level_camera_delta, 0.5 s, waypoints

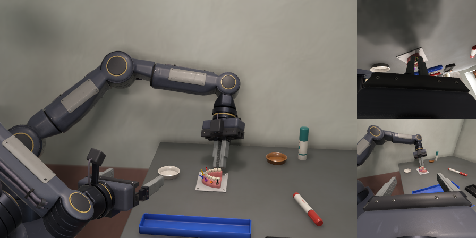R -102 531 1034, 43 14 89, 90 -6 -43, 110. L 102 653 1349, -13 78 -61, 83 -25 -50, 9. Camera 1537, -1 36 93, 100 1 0

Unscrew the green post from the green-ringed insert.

R500500500500500500500 L501500500500500500491
